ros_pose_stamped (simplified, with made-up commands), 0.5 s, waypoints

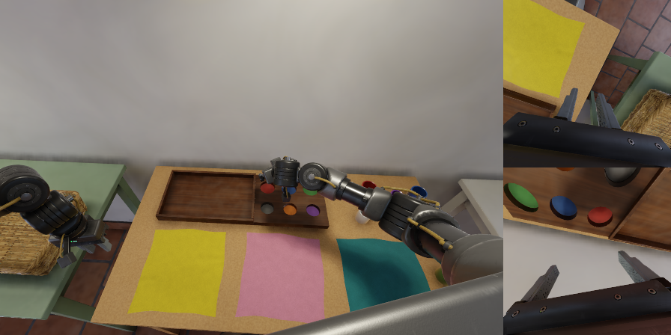R 645 -220 938, 67 -10 -74, -12 96 -24, 110. L 460 360 952, 0 0 -100, 9 100 0, 35. Base. Head -12 50. Camera 126 -16 1607, 63 -13 -77, -21 -98 0
right_pose: {position: {x: 0.6454, y: -0.2198, z: 0.9380}, orientation: {x: -0.097, y: 0.927, z: -0.091, w: 0.350}}
right_gripper: {position: 0.1100}
left_pose: {position: {x: 0.4605, y: 0.3605, z: 0.9519}, orientation: {x: 0.043, y: 0.999, z: -0.001, w: 0.000}}
left_gripper: {position: 0.0348}
base: {forward: 0.0000, left: 0.0000, turn_left: 0.000}
head: {pan: -0.210, tilt: 0.872}

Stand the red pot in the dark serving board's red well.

right_pose: {position: {x: 0.6325, y: -0.4336, z: 0.9265}, orientation: {x: -0.064, y: 0.954, z: -0.048, w: 0.289}}
left_pose: {position: {x: 0.4601, y: 0.3606, z: 0.9522}, orientation: {x: 0.043, y: 0.999, z: -0.001, w: 0.000}}
